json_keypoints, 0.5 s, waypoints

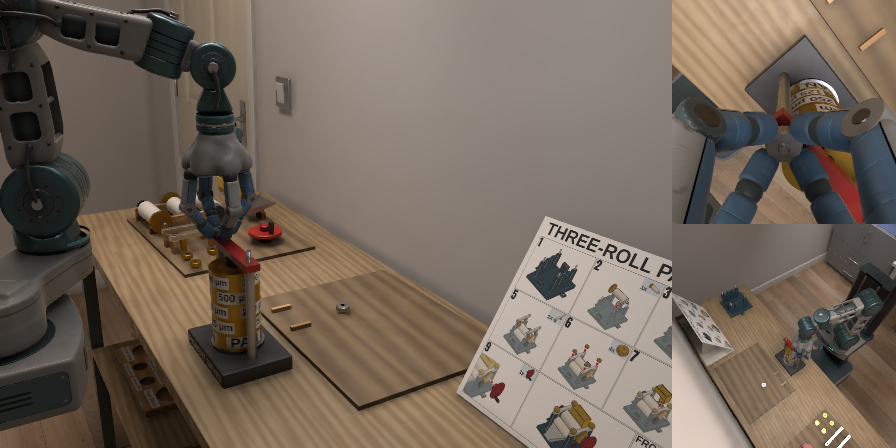R 411 47 212, 0 0 -100, 8 -100 0, 19, tips 0 -19 157, 19 0 157, 0 19 157, -19 0 157. Base. Camera 77 -904 562, 48 82 -33, 87 -50 1
{"arm": {"points": [411.0, 46.4, 331.9, 409.1, 66.2, 211.9, 412.2, 26.9, 211.9], "thumb": [0.0, -19.3, 156.5], "index": [19.3, 0.0, 156.7], "middle": [0.0, 19.2, 157.2], "ring": [-19.2, 0.0, 157.1]}, "base": [0.0, 0.0, 0.000]}

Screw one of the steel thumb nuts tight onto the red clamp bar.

{"arm": {"points": [410.4, 45.8, 333.6, 421.1, 53.0, 213.6, 399.3, 39.8, 213.6], "thumb": [0.0, -4.4, 149.0], "index": [-3.8, 0.0, 143.3], "middle": [0.0, -5.8, 142.7], "ring": [5.6, 0.0, 142.7]}, "base": [0.2, 0.0, -0.001]}
